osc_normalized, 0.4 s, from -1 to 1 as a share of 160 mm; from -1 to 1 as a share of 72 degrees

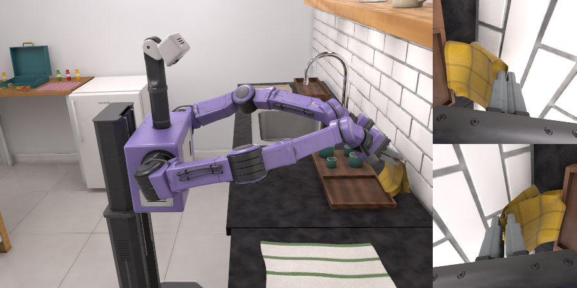R 799 -112 153, 84 15 -52, -52 0 -85, 10. L 800 3 155, 84 -16 -52, 52 0 85, 3. Base. Camera 340 -1221 680, -8 92 -38, 100 6 -5

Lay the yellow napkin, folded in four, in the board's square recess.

[-0.404, 0.006, -0.179, 0.004, 0.153, -0.001, 0.89, -0.405, 0.002, -0.179, 0.003, 0.152, 0.001, 1.00, 0.000, 0.000, 0.000]
